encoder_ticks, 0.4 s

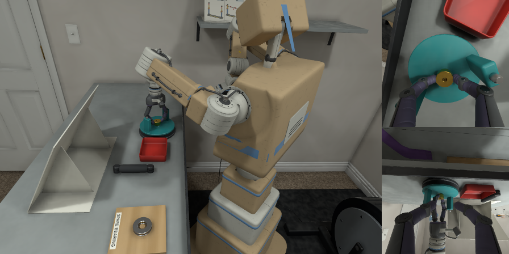R joints 121 -6 -111 137 -58 -45 96, 331 33 122, 55 53 -65, -69 72 0, 35, tips 0 -26 146, 0 26 147. L joints 109 3 -116 69 -72 25 45, 464 130 58, -1 0 -100, 36 93 0, 28, tips 0 21 145, 0 -24 146. Torso joints 456. Base. Camera -271 779 653, 53 -66 -54, -76 -65 4
3429,1985,790,3604,1385,1534,3146,35,0,-26,146,0,26,147,3291,2080,723,2833,1228,2335,2562,28,0,21,145,0,-24,146,456,0,0,2048

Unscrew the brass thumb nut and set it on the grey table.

3429,1985,790,3604,1384,1533,3146,36,0,-27,147,0,26,147,3292,2084,727,2844,1229,2332,3207,13,0,-11,128,0,23,117,456,0,0,2048
